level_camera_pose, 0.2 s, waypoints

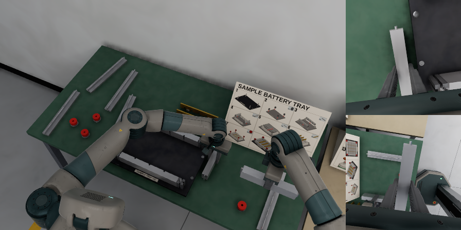R 300 1128 508, 0 100 0, -45 0 -89, 28. L 142 1428 761, 0 100 0, -88 0 47, 28. Base. Camera 1455, -3 81 58, 100 3 0
R575782377500600500455500411028 L536857440500600500412500547028 B500500500

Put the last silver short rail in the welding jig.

R574783378500600500458500409018 L536848440500600500412500547018
